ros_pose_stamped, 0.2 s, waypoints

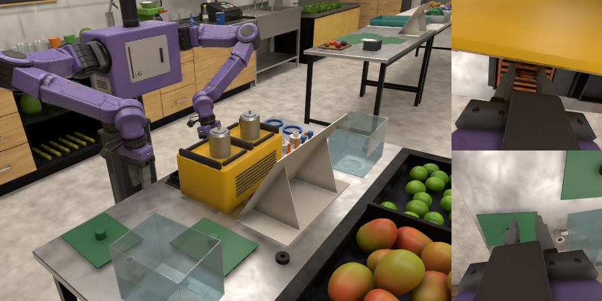R 466 -354 166, 0 1 -100, 100 9 0, 30. L 348 103 41, 26 0 -97, 0 -100 0, 40. Base. Camera 1255 -886 718, -58 68 -45, 77 64 -4
right_pose: {position: {x: 0.4656, y: -0.3545, z: 0.1661}, orientation: {x: -0.673, y: -0.740, z: -0.003, w: 0.003}}
right_gripper: {position: 0.0299}
left_pose: {position: {x: 0.3485, y: 0.1030, z: 0.0407}, orientation: {x: 0.992, y: 0.000, z: 0.129, w: 0.000}}
left_gripper: {position: 0.0398}
base: {forward: 0.0000, left: 0.0000, turn_left: 0.000}

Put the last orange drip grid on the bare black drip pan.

right_pose: {position: {x: 0.4661, y: -0.3542, z: 0.1668}, orientation: {x: -0.675, y: -0.738, z: -0.001, w: -0.001}}
left_pose: {position: {x: 0.3492, y: 0.1069, z: 0.0700}, orientation: {x: 0.992, y: -0.001, z: 0.128, w: 0.002}}
